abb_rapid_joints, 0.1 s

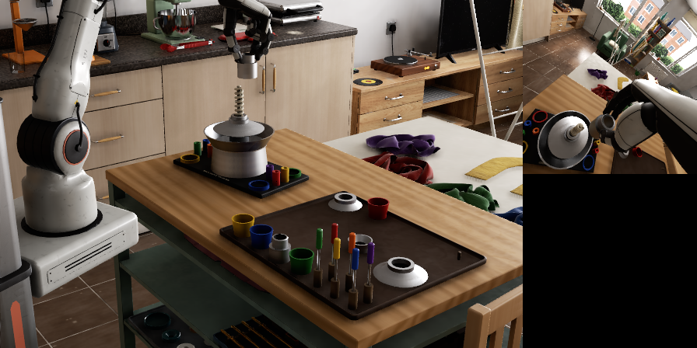R joints -3 19 78 -38 58 20, 761 -3 1235, 2 -1 -100, 92 -40 2, 32, tips 21 41 176, 34 94 178, 9 94 177, -15 61 79, -31 59 72. Torso joints 595. Base. Camera -938 -1165 1703, 78 51 -37, 55 -84 0
MoveAbsJ [-3.5,19.2,77.9,-37.5,58.5,20.5], vmax, fine, tool0;
g_MoveTo 32.3;
Set_thumb [21.2,40.6,176.0];
Set_index [34.1,94.0,177.9];
Set_middle [8.7,94.4,176.9];
Set_ring [-14.6,60.8,79.3];
Set_little [-31.3,59.2,72.1];
Set_torso [595.0];
Set_base [0.0,0.0,0.0];

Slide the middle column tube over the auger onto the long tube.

MoveAbsJ [-6.6,21.6,76.1,-39.5,59.0,24.1], vmax, fine, tool0;
g_MoveTo 17.6;
Set_thumb [23.1,63.5,169.0];
Set_index [32.0,80.3,174.1];
Set_middle [8.5,83.8,173.1];
Set_ring [-14.9,61.3,79.0];
Set_little [-30.7,59.2,72.2];
Set_base [-0.2,-0.1,0.0];
